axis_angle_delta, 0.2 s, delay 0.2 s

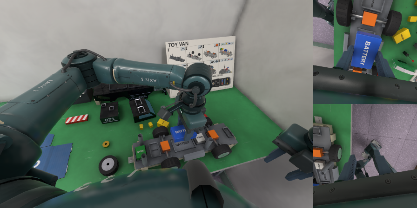R 304 -264 154, 2 0 -100, -66 -76 -1, 42. L 362 -5 133, -1 -1 -100, 87 49 -1, 49. Base. Head 16 46. Camera 107 21 509, 67 19 -72, 27 -96 0

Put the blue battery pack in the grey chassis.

right position: 0.0 0.0 0.0
left position: 0.1 -1.1 -3.6; rotation: -0.24 -0.31 0.92 0.9; gripper: 3.9
base: 0.0 0.0 0.0
head: -0.1 0.0
